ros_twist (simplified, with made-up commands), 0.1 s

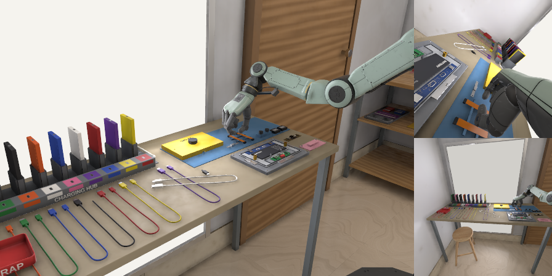R 628 -347 831, 3 3 -100, 80 60 4, 6, tips 22 38 129, 24 74 131, 8 52 89, -13 48 80. Base. Camera 767 991 1388, -2 -92 -39, -100 1 1

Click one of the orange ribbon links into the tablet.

twist: {linear: {x: 0.008, y: -0.009, z: -0.046}, angular: {x: 0.01, y: -0.03, z: 0.04}}
gripper: {position: 0.006}
thumb: {thumb_x: 0.000, thumb_y: 0.000, thumb_z: 0.000}
index: {index_x: 0.000, index_y: 0.000, index_z: 0.000}
middle: {middle_x: 0.000, middle_y: 0.000, middle_z: 0.000}
ring: {ring_x: 0.000, ring_y: 0.000, ring_z: 0.000}
cmd_vel: {linear: {x: 0.000, y: 0.000}, angular: {z: 0.00}}
